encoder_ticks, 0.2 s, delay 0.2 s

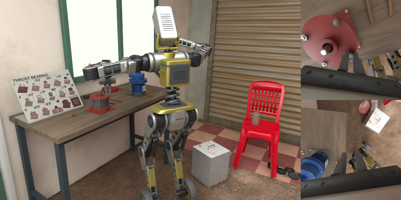R joints 101 55 -81 105 -79 105 94, 419 -250 262, 0 0 -100, -67 -75 0, 24. L joints 112 106 -115 140 -97 91 -150, 242 363 120, 0 0 -100, -9 -100 0, 12. Torso joints 400. Base. Camera -1360 750 591, 87 -39 -31, -41 -91 0
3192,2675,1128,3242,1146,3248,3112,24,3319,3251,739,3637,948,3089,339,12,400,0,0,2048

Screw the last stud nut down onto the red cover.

3192,2675,1128,3242,1146,3248,3112,24,3317,3250,738,3638,945,3088,349,27,400,0,0,2048
